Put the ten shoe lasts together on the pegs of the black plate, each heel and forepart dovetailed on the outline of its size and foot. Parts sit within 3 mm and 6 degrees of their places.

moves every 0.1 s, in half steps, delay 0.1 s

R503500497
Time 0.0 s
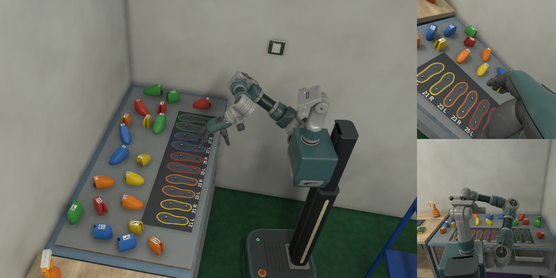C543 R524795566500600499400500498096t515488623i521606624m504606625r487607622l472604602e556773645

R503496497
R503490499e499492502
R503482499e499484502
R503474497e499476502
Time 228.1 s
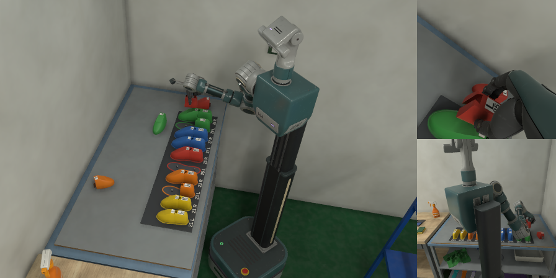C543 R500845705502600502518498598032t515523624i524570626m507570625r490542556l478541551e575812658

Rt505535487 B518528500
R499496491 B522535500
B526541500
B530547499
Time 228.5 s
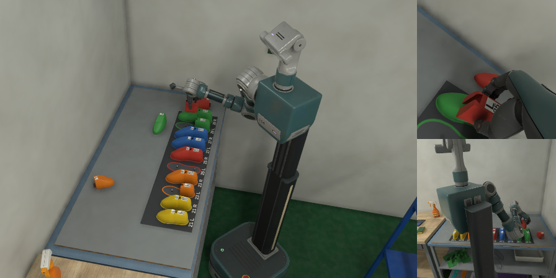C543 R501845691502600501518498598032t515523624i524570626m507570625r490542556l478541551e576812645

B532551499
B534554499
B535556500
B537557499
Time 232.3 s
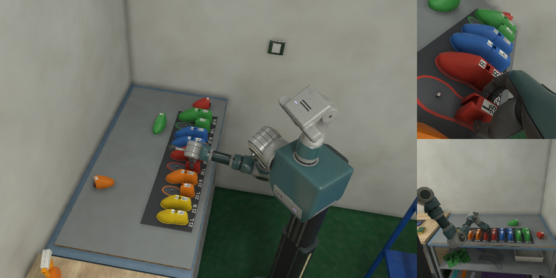C543 R506860601502600502519497598038t515520625i524573626m506572625r490542556l478541551e581814550

R462432458501490504500t500498500i500502499m500502500r500499504l500499503e476496513
R443454441501488504500t500495500i500505499m500506500r500497504l500498506e463500508
R431478432500486506500t500495500i499506500m500506500r500499505e454508498
R426492428500486506500l500500503e451512488
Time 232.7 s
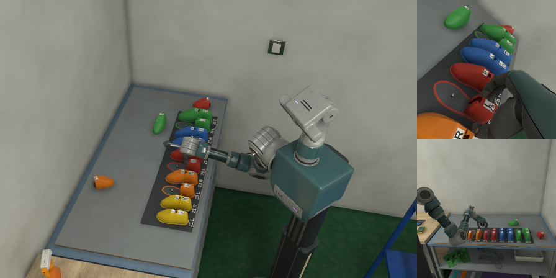C543 R496848591498600503512497599048t515515625i524578625m506578625r490540560l478540555e577814551

R427496426500484506500r500500504l501500502e450510486
R427498426499484508500r500500502e449510483
R428500429499486508500r500500502l500500502e447510481
R426500428499486508500r500500502l500500501e446508480
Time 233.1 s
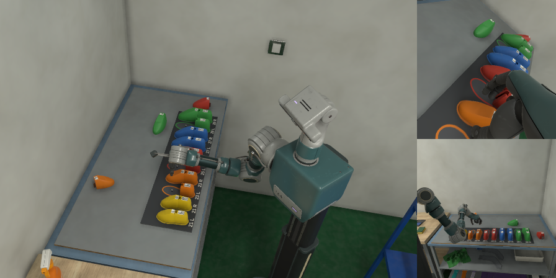C543 R479848576493600502501498600056t515512625i523582626m506582625r490540564l479539558e567816548

R426500428499484508500l500500501e446504480
R428498429499484508500e446504478
R428498429497484508500e445502476
R429498427497484508500e446500474
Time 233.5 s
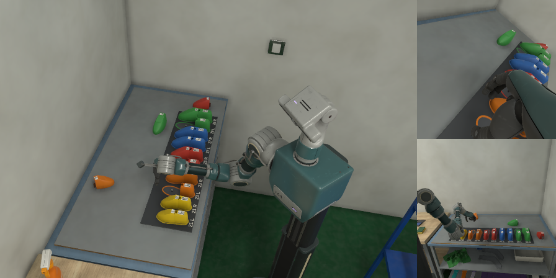C543 R462848561487599501489498599056t515511625i523582626m506582625r490540566l478539559e555818544

R428498429499484508500e446498472
R430498430499486508500e445496469
R430498430497486509500e446494467
R428498429497484509500e446492467
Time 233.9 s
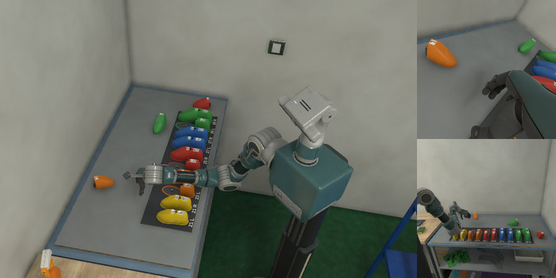C543 R446848545482598498478498598056t515511625i523582626m506582625r490540566l478539559e542817537

R428498429497484508500e445490465
R430498430497484508500e445486463
R429498432495486507500e445484463
R429502432495486507500e446482461
